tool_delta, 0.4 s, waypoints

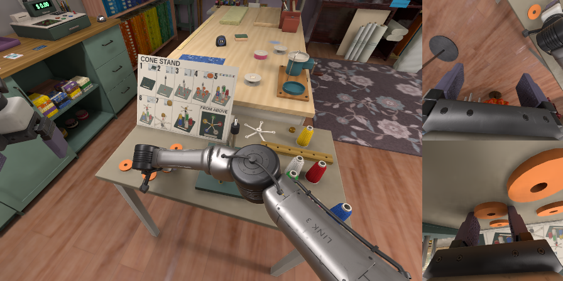R -167 586 426, 15 85 51, -96 0 28, 51. L -340 272 218, 0 100 0, 94 0 34, 94. Base. Head -20 47. Camera 606, 0 73 68, 100 0 0

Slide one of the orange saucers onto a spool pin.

R472382415477500463494 L500500500 B500500500 E501500
